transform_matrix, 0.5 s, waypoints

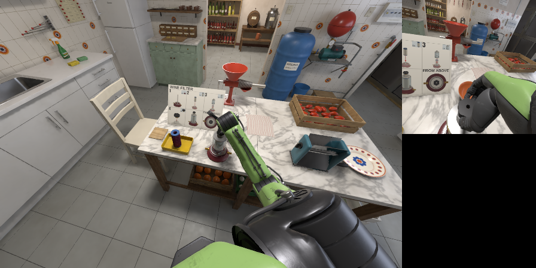R 547 -370 1024, 32 13 -94, 36 -93 0, 36, tips 15 20 124, 24 71 125, 6 72 124, -10 42 57. Base. Camera 122 -35 1566, 61 -30 -74, -44 -90 0
matrix: 0.877 0.358 0.321 0.547 0.334 -0.934 0.128 -0.370 0.345 -0.005 -0.939 1.024; gripper: 0.036; thumb: 0.015 0.020 0.124; index: 0.024 0.071 0.125; middle: 0.006 0.072 0.124; ring: -0.010 0.042 0.057
base: 0.000 0.000 0.000

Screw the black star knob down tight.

matrix: 0.420 0.904 -0.080 0.550 0.883 -0.427 -0.194 -0.368 -0.210 0.011 -0.978 1.024; gripper: 0.044; thumb: 0.015 0.016 0.124; index: 0.024 0.076 0.125; middle: 0.006 0.075 0.124; ring: -0.010 0.041 0.059
